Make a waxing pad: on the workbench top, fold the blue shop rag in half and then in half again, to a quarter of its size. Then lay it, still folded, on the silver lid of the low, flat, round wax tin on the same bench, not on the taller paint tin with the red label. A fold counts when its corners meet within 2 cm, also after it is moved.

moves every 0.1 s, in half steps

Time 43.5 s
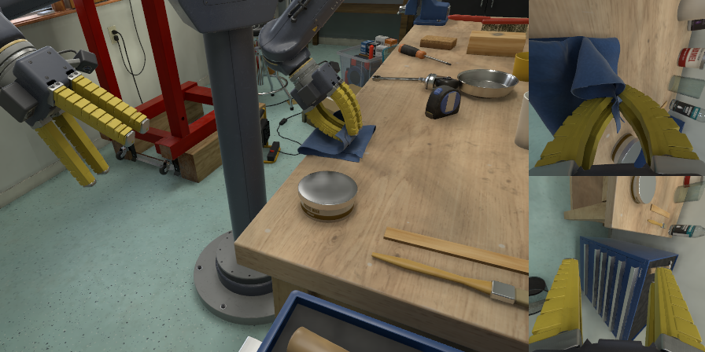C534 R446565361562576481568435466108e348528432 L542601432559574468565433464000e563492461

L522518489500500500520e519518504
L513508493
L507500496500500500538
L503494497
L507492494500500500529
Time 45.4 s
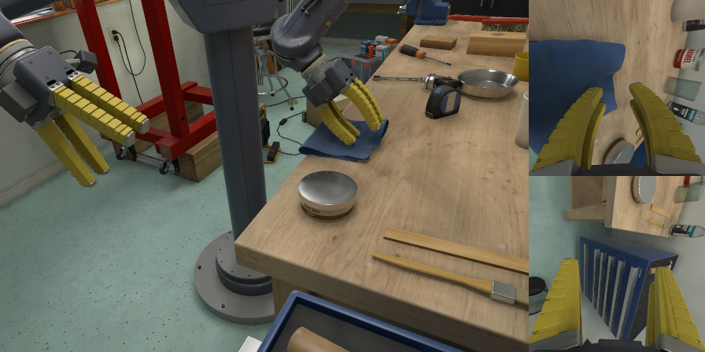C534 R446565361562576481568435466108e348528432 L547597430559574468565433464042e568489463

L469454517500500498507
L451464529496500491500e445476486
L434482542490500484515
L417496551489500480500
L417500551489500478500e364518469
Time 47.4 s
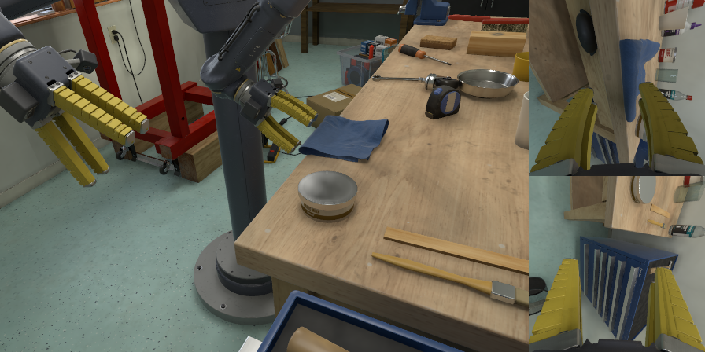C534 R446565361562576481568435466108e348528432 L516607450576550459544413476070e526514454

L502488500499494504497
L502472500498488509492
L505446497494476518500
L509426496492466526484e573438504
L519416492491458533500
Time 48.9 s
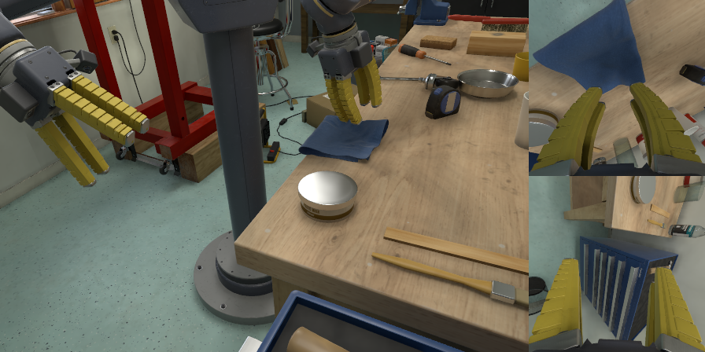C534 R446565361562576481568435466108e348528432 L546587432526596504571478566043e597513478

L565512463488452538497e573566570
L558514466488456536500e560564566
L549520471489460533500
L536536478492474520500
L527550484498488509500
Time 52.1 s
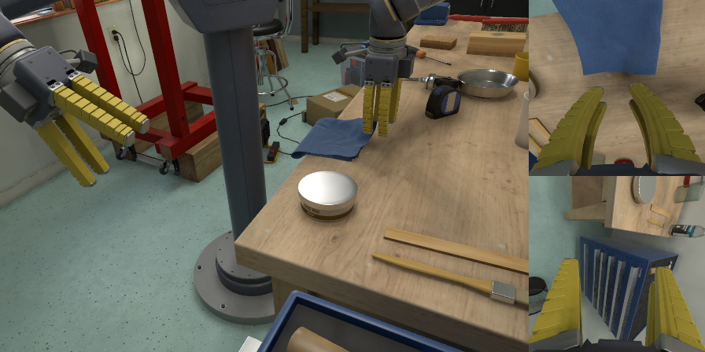C534 R446565361562576481568435466108e348528432 L553591427503600501552497585041e609527490

L457476526509540467508e452440443
L449492530512548462500e436440435
L448498532512548462503
L446498533512548462500
L446498533512546462503
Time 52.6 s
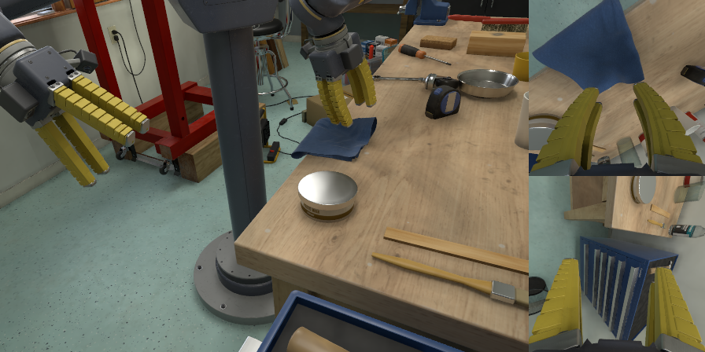C534 R446565361562576481568435466108e348528432 L540588435535594502576470557054e592511474

L444496533512546462500
L446498533512546462504
L446496533512548462500e382460449
L445498531512548464503
L445498531511546465500
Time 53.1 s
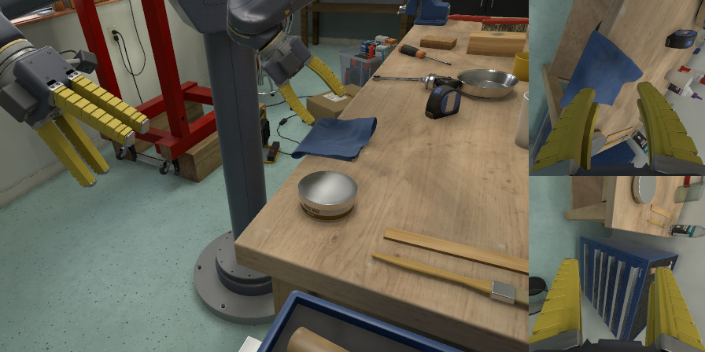C534 R446565361562576481568435466108e348528432 L526587444563577489577439518066e563499460

L447500530510546463503
L453506527510546463500
L462516521511544465500
L473538514510534473500e402524491
L482558510508526480500e433554493
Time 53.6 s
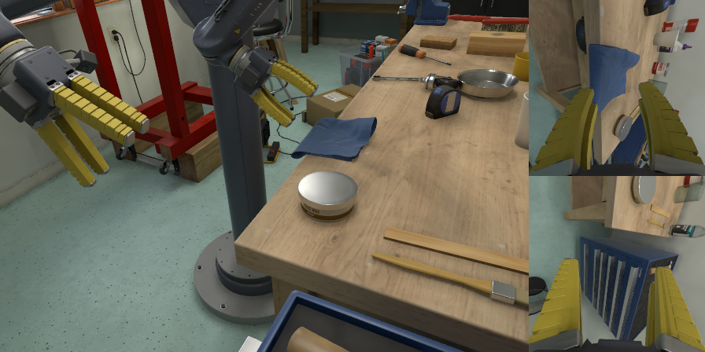C534 R446565361562576481568435466108e348528432 L515591450576556467555418485070e529497454

L495572503505518487500e468578495
L502570498504516489500e493584495
L505556497503512493500e504568499
L504536499501508496500e504544501
L502518500
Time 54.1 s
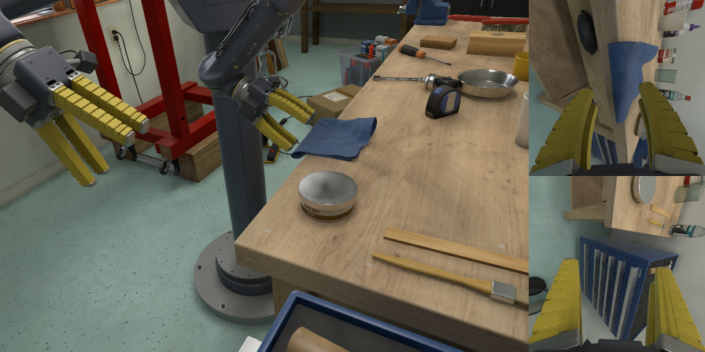C534 R446565361562576481568435466108e348528432 L515606450576550459544413476070e525514454

hold
hold
hold
L509500494
L520502489
L535502482
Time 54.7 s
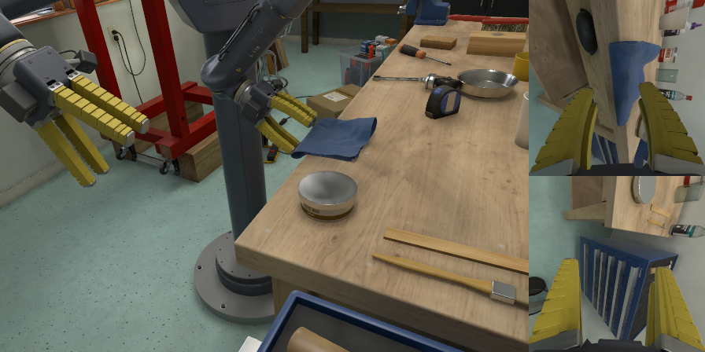C534 R446565361562576481568435466108e348528432 L517607449576550459544413476070e527514454

L544504476
L544502476e543496500
L532500480500500500486e535498502
L518496490
L507490496500500500471
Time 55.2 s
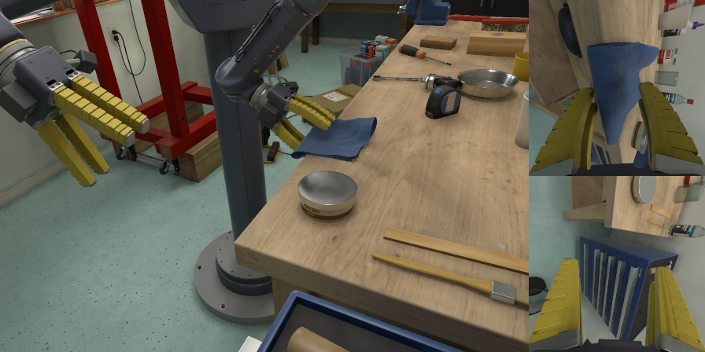C534 R446565361562576481568435466108e348528432 L526607444576550459544413476069e536513454

L498488502
L495490503500500500467
L491492504
L491494504500500500479
L491496506
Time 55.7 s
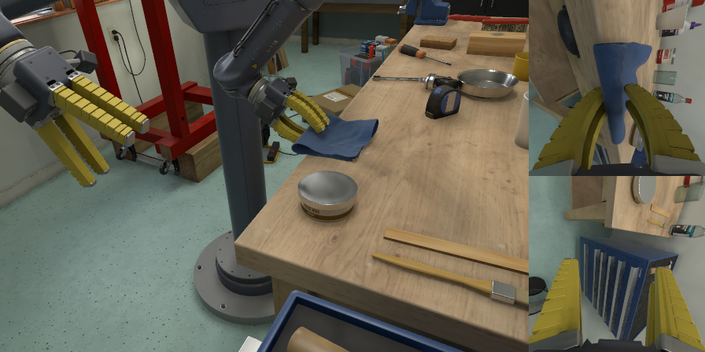C534 R446565361562576481568435466108e348528432 L524605445576550459544413476022e535511454

L493500506500500500478
L493502504
L495506503
L495508503
L497508503
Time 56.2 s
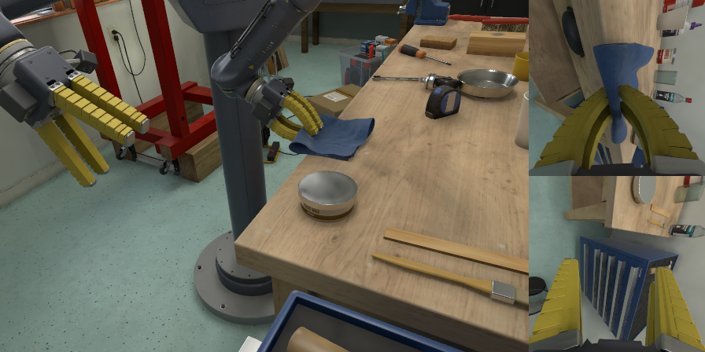C534 R446565361562576481568435466108e348528432 L523606446576550459544413476001e533512454

L496506501
hold
L498502500
hold
hold
hold
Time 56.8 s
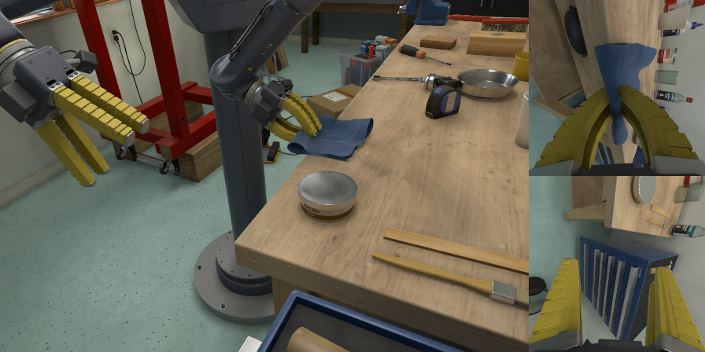C534 R446565361562576481568435466108e348528432 L522607446576550459544413476001e532513454

hold
hold
L500486498
L502470498
L501444496e511452502
L500424492e513436503
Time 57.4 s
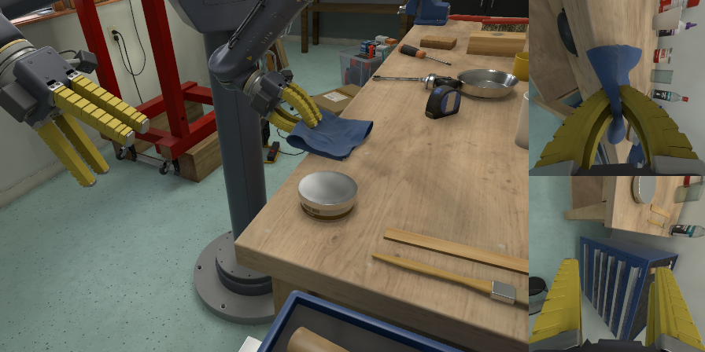C534 R446565361562576481568435466108e348528432 L522599445576550459544414476001e533507454

L499412486e514422507
L501410477500500498500e505410511
L500410463500506498500e500402516
L499414449500512498500
L499420443500514500500
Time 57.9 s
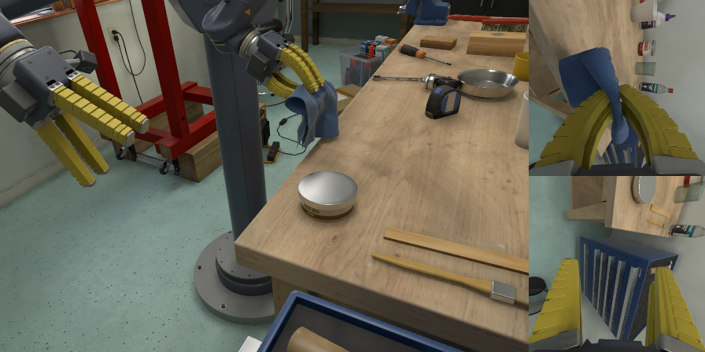C534 R446565361562576481568435466108e348528432 L522576436574550454542413473001e536484457

L499430443500512500500
L500448455500510500500
L499466469500508500500e497460513
L501484485e490474508
hold
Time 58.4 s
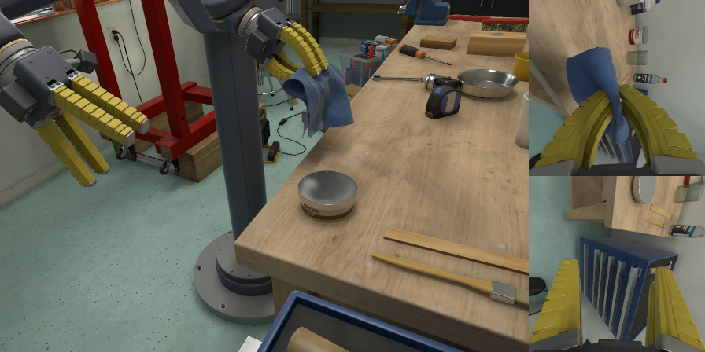C534 R446565361562576481568435466108e348528432 L522565428571550450541414470001e537471461

hold
hold
L500500500
hold
hold
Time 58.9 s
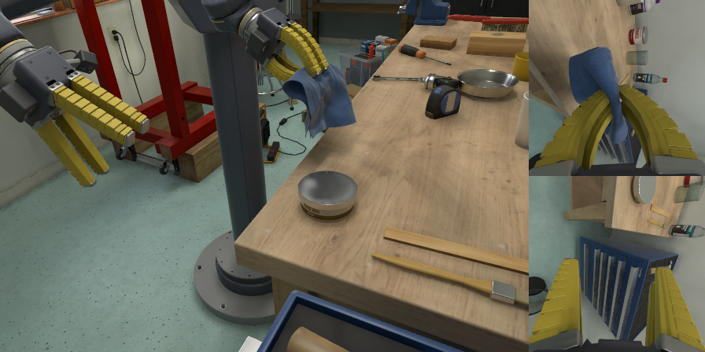C534 R446565361562576481568435466108e348528432 L522566428570550450541414471001e537471461

hold
hold
hold
hold
hold
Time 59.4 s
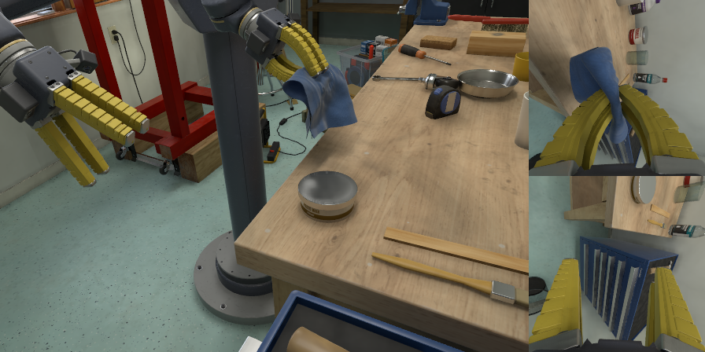C534 R446565361562576481568435466108e348528432 L522566428570550450541414471001e537471461

hold
hold
hold
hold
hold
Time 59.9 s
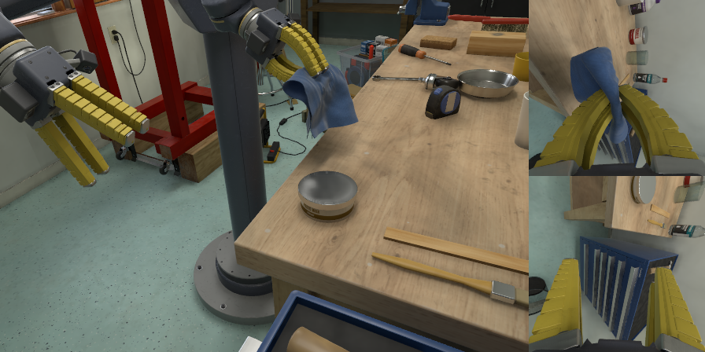C534 R446565361562576481568435466108e348528432 L522566428570550450541414471001e537471461

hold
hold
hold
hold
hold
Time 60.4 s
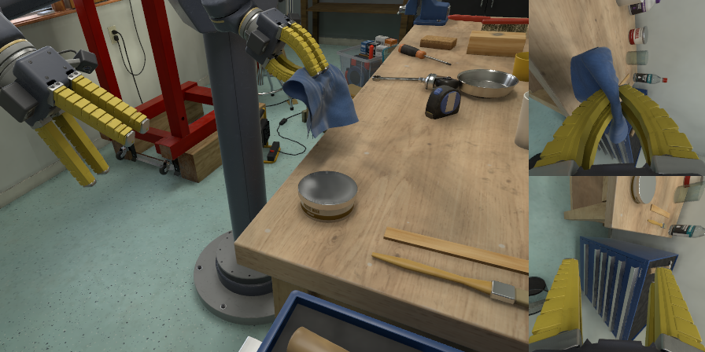C534 R446565361562576481568435466108e348528432 L522566428570550450541414471001e537471461

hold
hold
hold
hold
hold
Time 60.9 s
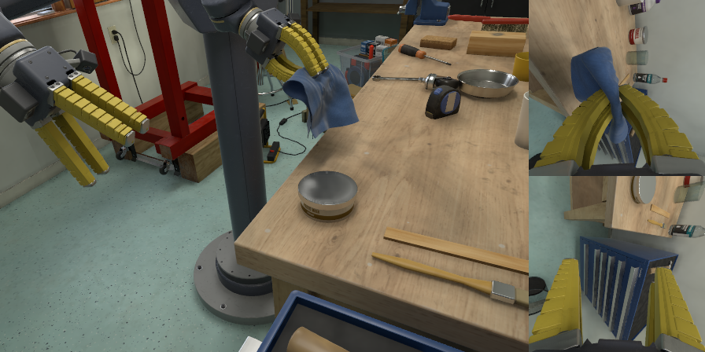C534 R446565361562576481568435466108e348528432 L522566428570550450541414471001e537471461

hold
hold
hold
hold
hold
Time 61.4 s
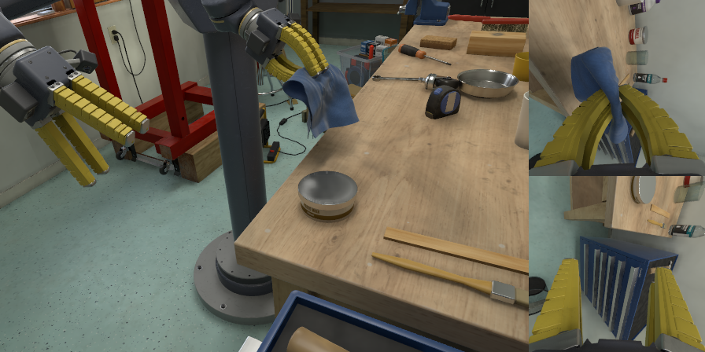C534 R446565361562576481568435466108e348528432 L522566428570550450541414471001e537471461

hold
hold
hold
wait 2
L501500487500502500500
L504500472500504500500
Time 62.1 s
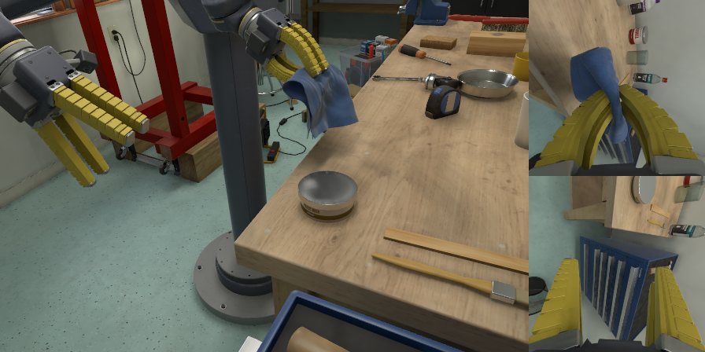C534 R446565361562576481568435466108e348528432 L522566427570550450541414470001e537471461

L510502446500508500500
L513504423500512500500e524512499
L518504406500516500500e532518497
L518504398500518500500e522512499
L519502393500518500500e514508499
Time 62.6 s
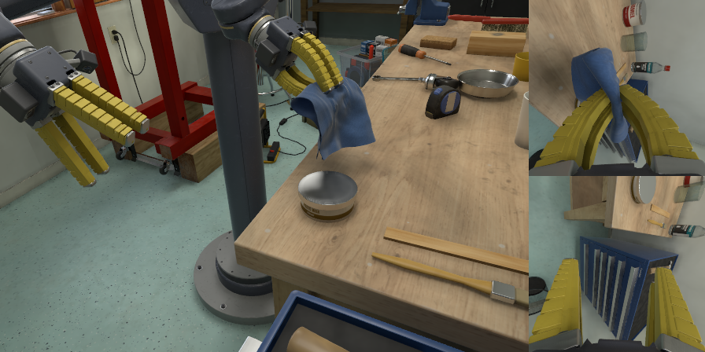C534 R446565361562576481568435466108e348528432 L526567407565550443537414466001e543474461

L517502392498518500500
L518504391498518500500
L519506393500518500500
L516510398500520500500e531544493
L514520409498520500500e519544492
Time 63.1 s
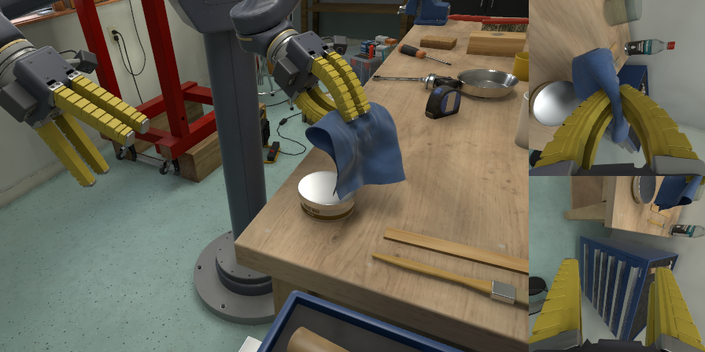C534 R446565361562576481568435466108e348528432 L530568379556550434531414461001e547481459

L507544441e493540489
L495562479
L480566513
L475556532500502500500
L465544545
